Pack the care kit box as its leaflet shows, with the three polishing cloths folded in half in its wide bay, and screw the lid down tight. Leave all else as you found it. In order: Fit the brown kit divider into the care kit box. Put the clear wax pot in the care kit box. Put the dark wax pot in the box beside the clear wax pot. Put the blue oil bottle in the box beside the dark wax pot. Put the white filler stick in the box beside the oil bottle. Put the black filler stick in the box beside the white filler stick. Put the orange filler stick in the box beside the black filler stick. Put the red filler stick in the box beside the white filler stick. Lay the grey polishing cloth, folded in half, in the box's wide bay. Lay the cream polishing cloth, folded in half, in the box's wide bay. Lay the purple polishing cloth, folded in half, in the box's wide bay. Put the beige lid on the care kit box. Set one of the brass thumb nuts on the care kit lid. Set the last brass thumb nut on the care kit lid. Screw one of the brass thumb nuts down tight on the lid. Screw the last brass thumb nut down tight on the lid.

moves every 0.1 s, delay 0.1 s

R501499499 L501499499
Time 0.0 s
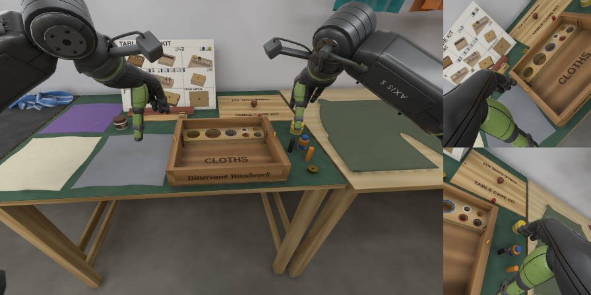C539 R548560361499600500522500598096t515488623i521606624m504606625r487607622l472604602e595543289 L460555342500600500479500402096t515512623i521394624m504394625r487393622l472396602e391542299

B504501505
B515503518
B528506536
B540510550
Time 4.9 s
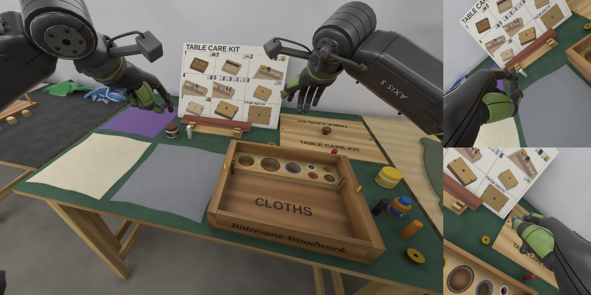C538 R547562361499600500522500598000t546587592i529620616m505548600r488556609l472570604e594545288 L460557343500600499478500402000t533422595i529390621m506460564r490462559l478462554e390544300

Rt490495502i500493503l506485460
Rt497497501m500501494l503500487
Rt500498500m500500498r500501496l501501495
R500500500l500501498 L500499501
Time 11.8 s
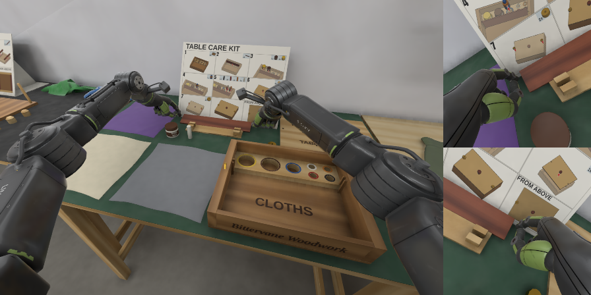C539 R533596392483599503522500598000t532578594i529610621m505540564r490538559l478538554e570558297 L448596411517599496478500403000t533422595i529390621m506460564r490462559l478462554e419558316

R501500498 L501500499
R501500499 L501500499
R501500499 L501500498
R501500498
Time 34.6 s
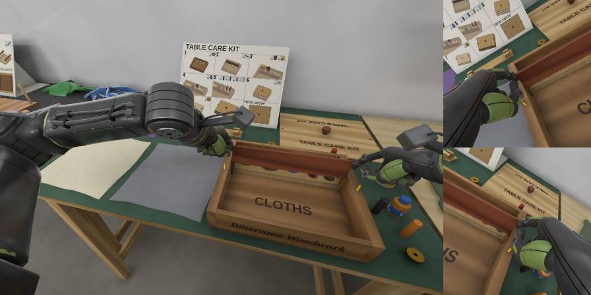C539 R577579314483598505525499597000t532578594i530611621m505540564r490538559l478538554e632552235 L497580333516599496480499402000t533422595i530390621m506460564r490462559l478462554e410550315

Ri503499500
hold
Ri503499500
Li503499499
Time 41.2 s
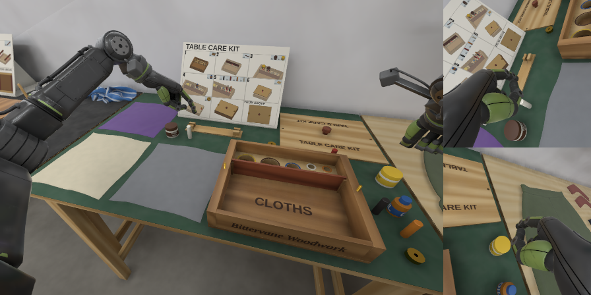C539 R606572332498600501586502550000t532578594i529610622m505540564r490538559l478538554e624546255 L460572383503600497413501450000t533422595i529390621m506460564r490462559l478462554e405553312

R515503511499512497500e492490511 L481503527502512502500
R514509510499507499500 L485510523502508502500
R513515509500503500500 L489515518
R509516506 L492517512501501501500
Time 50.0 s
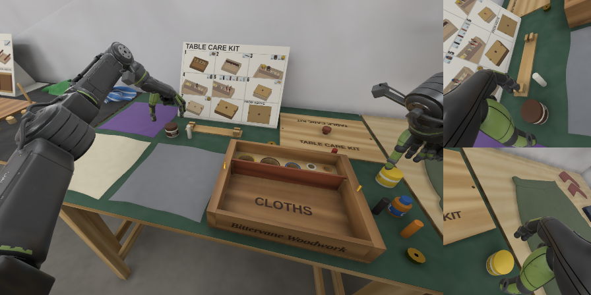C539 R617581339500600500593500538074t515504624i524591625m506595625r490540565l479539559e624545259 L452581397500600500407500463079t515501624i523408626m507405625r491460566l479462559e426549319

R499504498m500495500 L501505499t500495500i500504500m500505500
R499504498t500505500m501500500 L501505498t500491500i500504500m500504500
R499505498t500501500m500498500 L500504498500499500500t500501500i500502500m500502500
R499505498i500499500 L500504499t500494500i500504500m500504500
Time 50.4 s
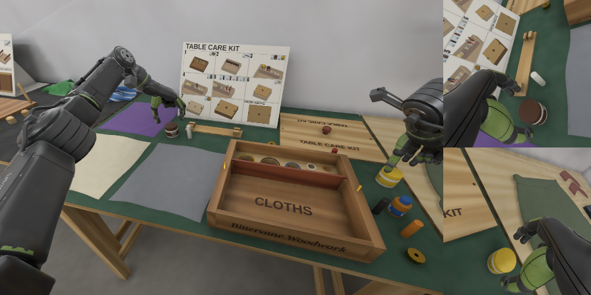C539 R617583338500600500593500537066t515507624i524587625m506588625r490540565l479539559e624546259 L453583397500600500407500463064t515491625i523413626m506412625r490460566l478461559e426550319

R500504498 L500505499t500504500i500499500m500499500
R500504499m500499500 L500505499
R500505499 L500504499m500499500
R499505499 L500504499
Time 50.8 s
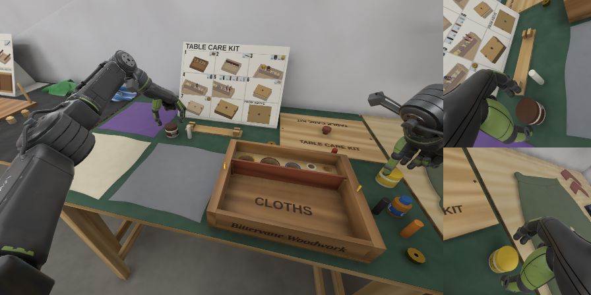C539 R617586338500600500593500537064t515508624i524587625m506587625r490540565l479539559e624547259 L453586397500600500408500462062t515491625i523414626m506414625r490460566l478461559e425552319

R499504499 L500504498
R500504499 L500504498
R500503499 L500504499
R500503499 L500503499
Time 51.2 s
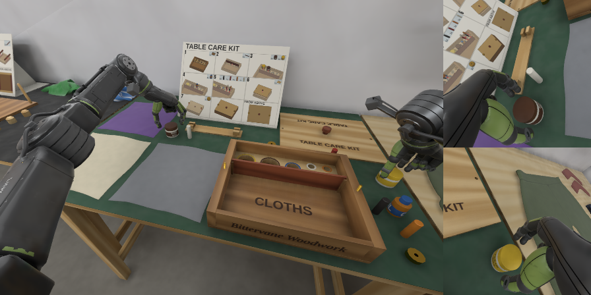C539 R616588338500600500593500537064t515507624i524587625m506587625r490540565l479539559e625548259 L453588397500600500408500462064t515493625i523413625m506414625r490460566l478461559e424553318

hold
hold
L500499499
hold
Rt500505500i500495500m500495500 Lt500497500i500504500m500505500
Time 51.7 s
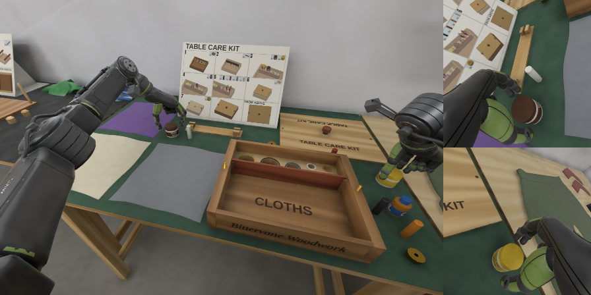C539 R616589338500600500593500538064t515507624i524587625m506587625r490540565l479539559e625549258 L453589397500600500408500462064t515493625i523413625m506414625r490460566l478461559e424554319

Lt500496500
Rt500505500i500495500m500495500 L500499498i500505500m500505500
Rt500505500i500495500m500495500 Lt500497500i500505500m500505500
Ri500495500m500495500 Lt500497500i500505500m500505500
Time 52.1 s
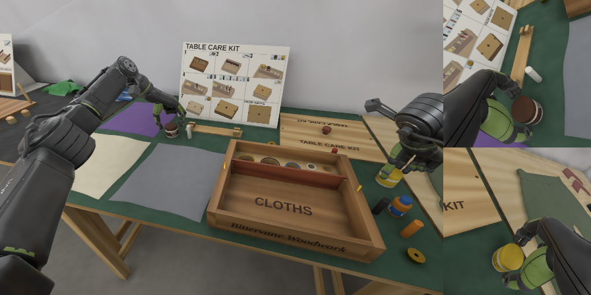C539 R616589338500600500593500537054t515512624i523581625m506582625r490540565l479539559e625549258 L453590397500600500408500462056t515489625i523418625m506419626r490460566l478461559e424554318

Rt500504500i500495500m500495500 Lt500497500i500505500m500505500
Rt499504500i500495500m500495500 Lt500496500i500505500m500506500
Rt499504500i500495500m500495500 Lt500496500i500505500m500505500
Rt500504500i500495500m500495500 Lt500496500i500505500m500506500
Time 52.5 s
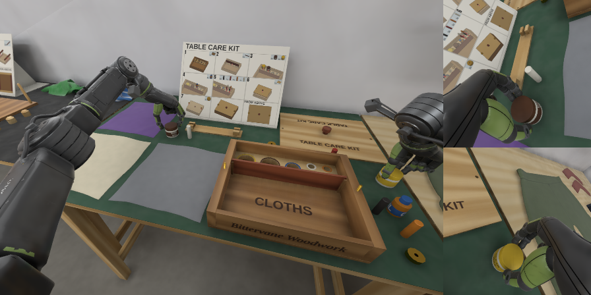C539 R616589338500600500593500537043t515517624i524575625m506575625r490540565l479539559e625549258 L453590397500600500408500462046t515486625i523424626m506425626r490460566l478461559e424554318

Rt500499500i500501500m500495500 Lt500495500i500505500m500506500
Ri500501500m500495500 Lt500499500i501500500m500506500
Rt500505499i500497499m500499499 Lt500496499i500502499m500501499
Rt501513498i500494499m500497498r500501498l500501498 Lt500490498i500504499m500503498r500500499l500500499
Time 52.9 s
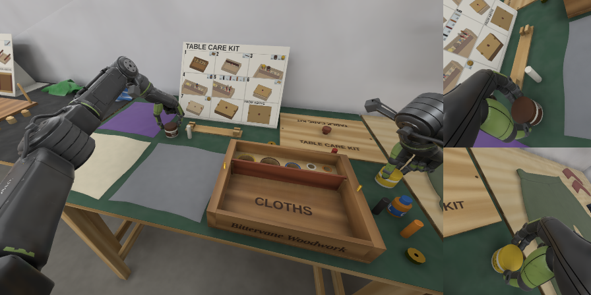C539 R616589338500600500593500537042t515516624i524575625m506571626r490540565l479539559e625549258 L453590397500600500408500462041t515485625i524427626m506430626r490460566l478461559e424554318

Rt501518497i499492499m500496498r500500497l501500497 Lt500487498i499505499m500503498r500500497l501500497
Rt501515497m500494498 Lt500489498m500505498
Rt501514498i499492499m500493498r500500497l501500497 Li499506499r500500497
Rt501509499i500494499m500495499r500500497 Lr500500497l500500498
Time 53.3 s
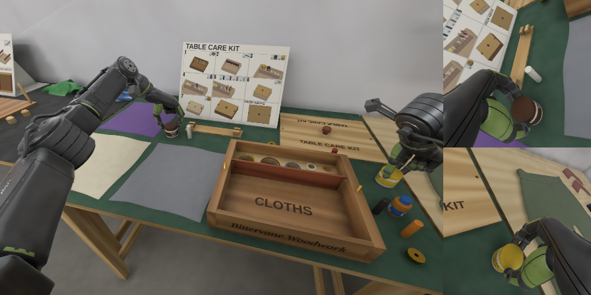C539 R616589338500600500593500538039t515519624i524574625m506572625r491540563l479539557e625549258 L453590397500600500408500462039t515482624i523427625m506429625r491460563l479461556e424554318

Rl500500498 Lt501490499l500500498
Rr500500497l500500498 Lt501489499r499500497l500499498
Rl500500498
Lr500499497l500499498
Rt500508499i499496499m500497499r500501499l500501499 Lt501491499i500505499m500504499
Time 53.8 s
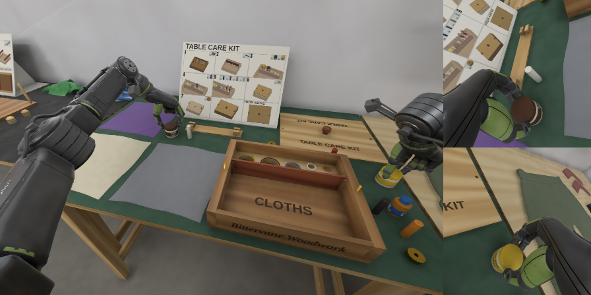C539 R616589338500600500593500537039t515518624i524573625m506572625r491540559l479539553e625549258 L453590397500600500408500462039t515483624i523427625m506430625r490460559l479460554e424554318

Rt500503500i500498500m500499500r500501500l501500500 Lt500497500i500502500m500502500r500500499l501500500
Rt500499500i500501500m500501500r500500501l500500501 Lt500501500i500499500m500499500r500501502l500501501
Rt500497500i500503500m500503500 Lt500503500i500497500m500497500
Rt500495500i500505500m500505500 Lt500505500i500495500m500495500l500500501
Rt500495500i500506500m500507500r500500502l500500502 Li500494500m500491500r500500502l500500502
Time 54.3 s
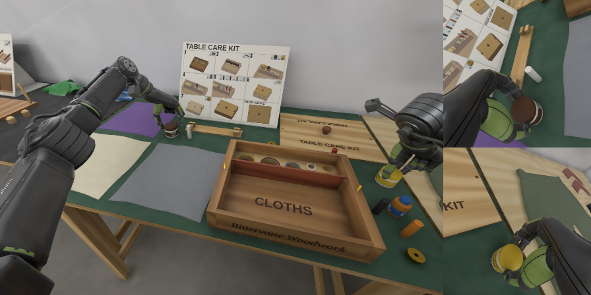C539 R616589338500600500593500537042t515516624i524574625m506573625r491540559l479540554e625549258 L453590397500600500408500462042t515485625i524426625m506428625r490460559l478460554e424554318

Rt500498500i500504500r499500503l500500503 Lt500501500m500493500r500499504l501501504
Rr499500504l500500503 Lm500496500
Rr499501503l500500503 Lr500499503l500501504
Rr500501503 Lt500499500r500500502l500500502
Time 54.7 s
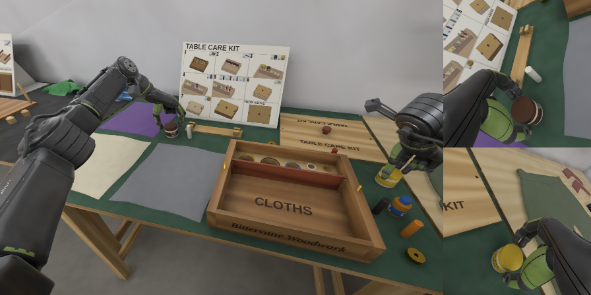C539 R616589338500600500593500537052t515513624i524580625m506580625r490540562l478539556e625549258 L453590397500600500408500462052t515487625i524420625m507420625r490460563l479461557e424554318

Rt500501500r500500502l500500502 Lr500500502
Rr500500502
Rl501500501
R500500499 L500500499
R500502499 L500501499
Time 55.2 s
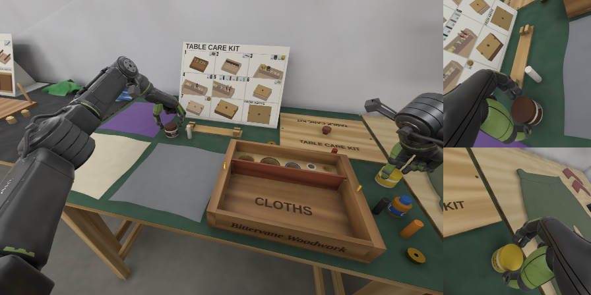C539 R616589338500600500593500538051t515514624i524580625m506580625r490540566l479539559e625549258 L453590397500600500408500462051t515487625i524420625m507420625r491459566l479461559e424554318

R500503499 L500502499
R500503499 L500503498
hold
hold
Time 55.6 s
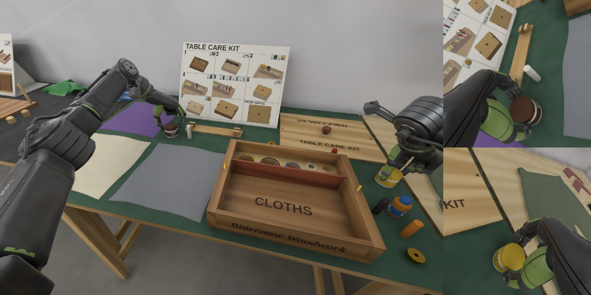C539 R616591338500600500593500538051t515514624i524580625m506580625r490540566l479539559e625549258 L453591397500600500408500462051t515487625i524420625m507420625r490459566l479461559e424555318

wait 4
R500498499
L500499499
hold
hold
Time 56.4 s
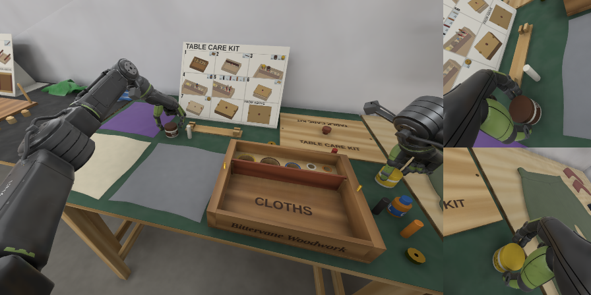C539 R616591338500600500593500538051t515514624i524580625m506580625r490540566l479539559e625549258 L453591397500600500408500462051t515487625i524420625m507420625r490459566l479461559e424555318

Rt500505500i500495500m500495500 Lt500495500i500505500m500505500
hold
Rt500505500i500495500m500495500 Lt500495500i500505500m500505500
Rt500499500i499495500m500495500 Lt500495500i500505500m500505500
Ri499500500m500495500 Lt500501500i499500500m500505500
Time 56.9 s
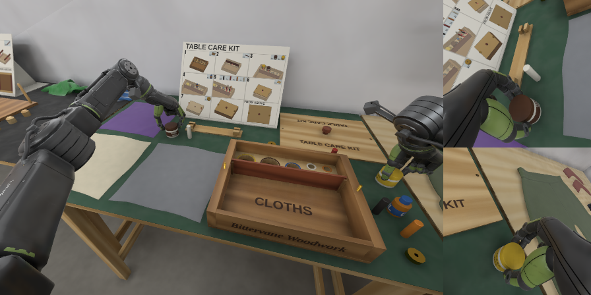C539 R617591338500600500593500537043t515518624i524576625m506575625r490540566l479539559e625549258 L453591397500600500408500462043t515483625i524424625m507425625r490459566l479461559e424555318

Rm500495500 Lt500501500i500499500m500505500
Rt500501500i500499500m500499500 Lt500496499i500502499m500501499
Rt501508499i500496500m500498499 Lt501487498i500506499m500503499r500500499l500500499
Rt501515498i500493499m500495498r500500497l500500497 Lt501481497i499509499m500505498r500500497l501500497
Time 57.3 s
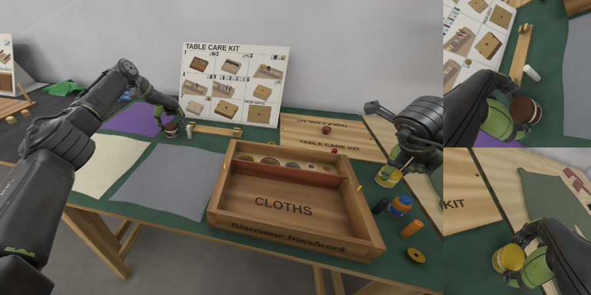C539 R617591338500600500593500537043t515515624i523575625m506571626r490540566l479539559e625549258 L453591397500600500408500462042t515484625i524425625m507429626r490459566l479461559e424555318

Rt501519496i499491498m500492497 Lt501481496i499509499m499508498
Rt501514498i499493499m500493498r500500497 Lr499500497
R500499499t501515498i499491499m500492498r500500497l501501498 Li499510498r499500497l501500497
Rl501501498 Lm500508497
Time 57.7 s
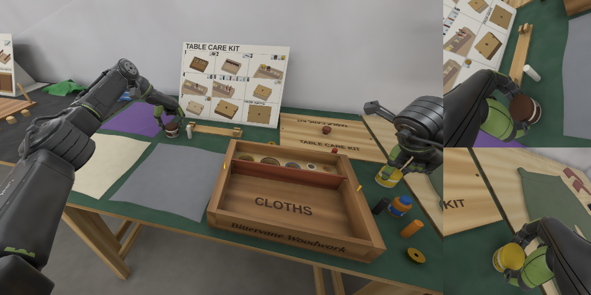C539 R617591338500600500593500537039t515518624i524573625m506571625r490540563l479539557e625549258 L453591397500600500408500462038t515480624i524426625m506428625r490459563l479461556e424555318

Rt501516497i499491498r500500497l501501498 Lr500500497
Rt501517497r500500497l500500498 Lr500499497l500500498
Rl500500498
Rr500501497l500500498
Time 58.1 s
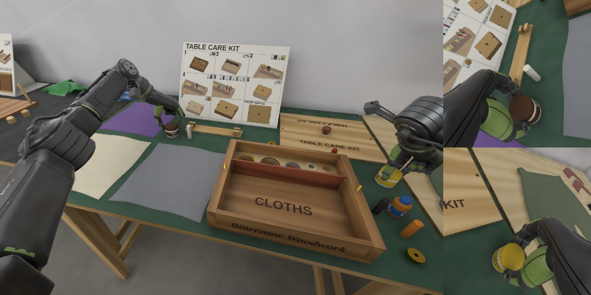C539 R617591338500600500593500538038t515518624i524572625m506570625r490540560l479540554e625549258 L453591397500600500408500462038t515481624i524426625m506429625r490460559l479461554e424555318

R500497499t501518496i499491498m500492497l500501498 Lr500499498l500499499
R500494499 L500498499
R500489499 L500497499
R499484499501499500500r500501499l500501499 L500496498
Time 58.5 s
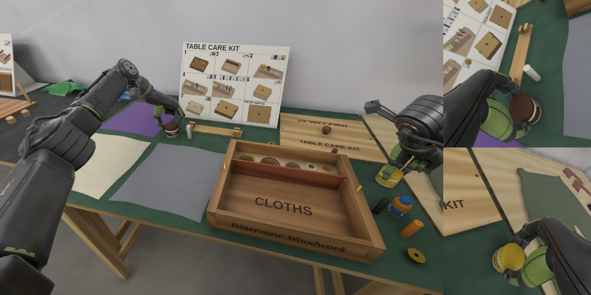C539 R617590338500600500593500537038t515518624i524572625m506570625r490541557l478541552e625549258 L453591397500600500408500462038t515481624i524426625m506429625r490458557l479460552e424555318

R499478499 L500495498r500499499l500499499
R500473499500499500500 L499494499
R497470500 L500493499
R490468501500498500500 L500492499
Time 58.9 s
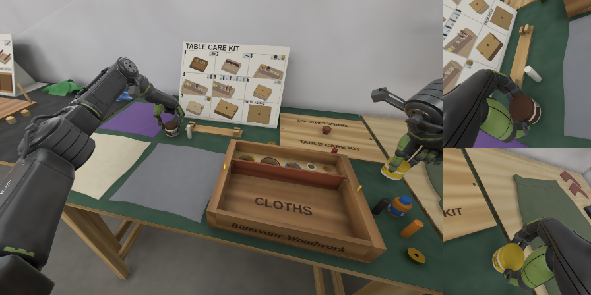C539 R617581338500600500592500539038t515518624i524572625m506570625r490542556l478542551e624545258 L453590397500600500408500462038t515481624i524426625m506429625r490458556l478459551e424554318

R481473502 L500492499
R472484503500498500500 L500492498
R466492505e487486515 L500493498
R464497505500498500500e486480513 L499492499
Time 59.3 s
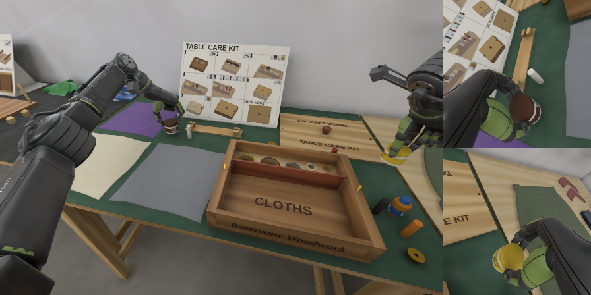C539 R609571339500600500591500541038t515518624i524572625m506570625r490542556l478542551e621541262 L453587397500600500408500462038t515481624i524426625m506429625r490457556l478459551e425553319

R463498505e484478513 L499492499
R464499505500499500500e482479514 L500492498
R465498505500498500500e480479514 L500493498
R464498505e480484514 L500492499
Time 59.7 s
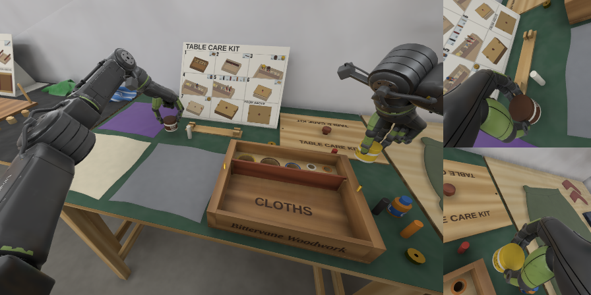C539 R593571342500600500590500543038t515518624i524572625m506570625r490542556l478542551e614532268 L453584397500600500408500462038t515481624i524426625m506429625r490457556l478459551e425551319

R464498504500498500500e479488515 L500492498
R465499505e477486514 L500492498
R464499505501498500500e476489515 L500492498
R465498504e477493515 L500492498
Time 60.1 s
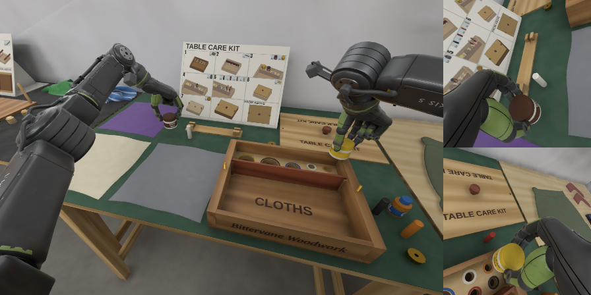C539 R577570344501600500589500546038t515518624i524572625m506570625r490542556l478542551e605525274 L453581397500600500408500462038t515481624i524426625m506429625r490457556l478459551e426549319

R465499504500498501500e474489514 L500492497
R465498505e472489513 L500492497
R465498505500499500500 L500492497
R464499504500498500500 L500493497
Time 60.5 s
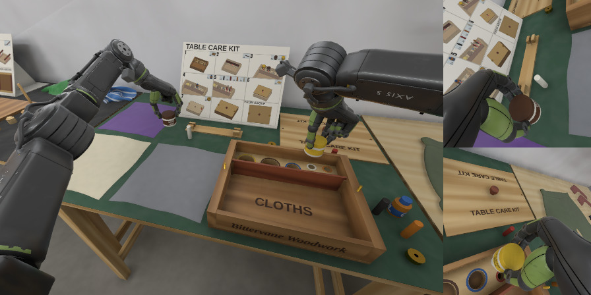C539 R561570346500600500588500548038t515518624i524572625m506570625r490542556l478542551e594520280 L453579397500600500408500462038t515481624i524426625m506429625r490457556l478459551e426548319

R465499504t502518497m499492498r499501500 L500493497
R465499505501498500500 L500492496
R465498505 L500492496
R465498504500498501500 L499492496
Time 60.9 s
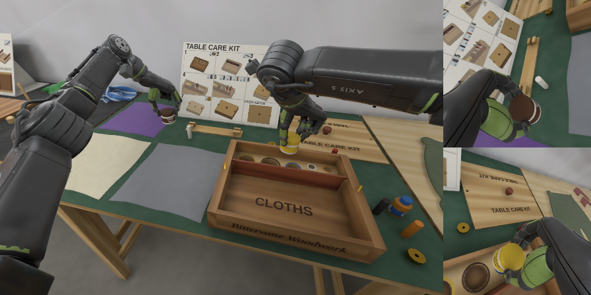C539 R545570349501600500587499550038t515518624i524572625m506570625r490543556l478542551e581520286 L452576396500600500408500462038t515481624i524426625m506429625r490457556l478459551e426547318

R466499504500498501500 L499493496
R466499505501498500500 L500492496
R467500504 L500492496
R472505503 L500493496
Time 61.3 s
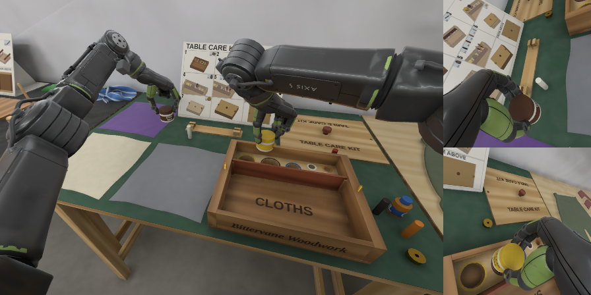C539 R529570351500600500585500552038t515518624i524572625m506570625r490543556l478542551e568521290 L452573395500600500408500462038t515481624i524426625m506429625r490457556l478459551e425546318

R479511502500499500500e481515508 L500494496
R489517501e492521509 L500495497
R497518500e499519507 L501495497
R500516499 L501496497
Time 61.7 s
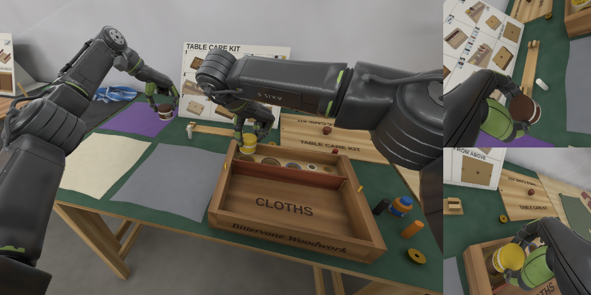C539 R519575353501600500585499553038t515518624i524572625m506570625r490543556l478542551e560527293 L451571394500600500408500462038t515481624i524426625m506429625r490457556l478459551e425545318

R501512499 L500496497
R501508498
R501505498
L501498498
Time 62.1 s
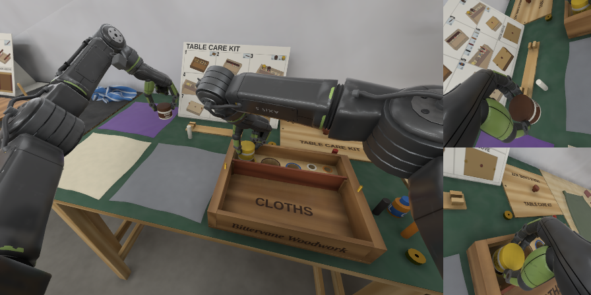C539 R519581353501600500585499553038t515518624i524572625m506570625r490543556l478542551e560530294 L451570394500600500408500462038t515481624i524426625m506429625r490457556l478459551e424545317

hold
hold
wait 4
L501498497
hold
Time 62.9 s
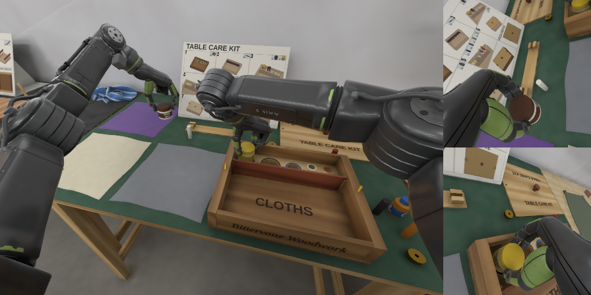C539 R519582353501600500585499553038t515518624i524572625m506570625r490543556l478542551e560531295 L451570394500600500408500462038t515481624i524426625m506429625r490457556l478459551e424545317

R501499498t500518496m501493498 L501499498
hold
hold
R502500498
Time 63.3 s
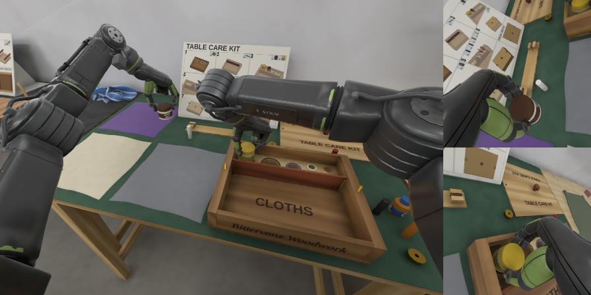C539 R519582353501600500585499553038t514518624i524572625m506570625r490543556l478542551e561531295 L451570394500600500408500462038t515481624i524426625m506429625r490457556l478459551e424545317

R503501497 Li499511498m500507499l500499500
R503501497
R502501498
R501502498
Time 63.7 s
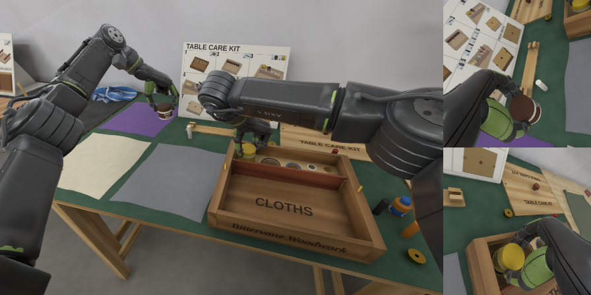C539 R520583352501600500585499553038t514518624i524572625m507570625r490543556l478542551e562531294 L451570394500600500408500462038t515481624i524426625m506428625r490457556l478458551e424545317

R501502498
R501501499t502518497
R501501499
R501501499
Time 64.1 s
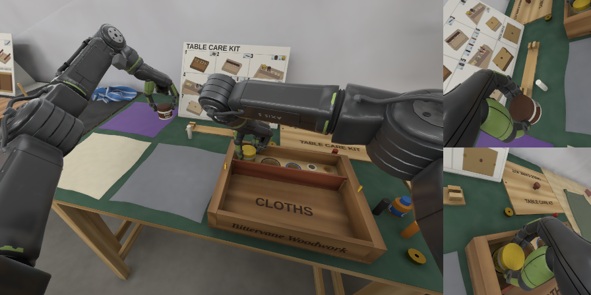C539 R520584352501600500585499553038t514518624i524572625m507570625r490543556l478542551e562531295 L451570394500600500408500462038t515481624i524426625m506429626r490457556l478458551e424545317

R501502499
R501502499
R500502499
R500501499
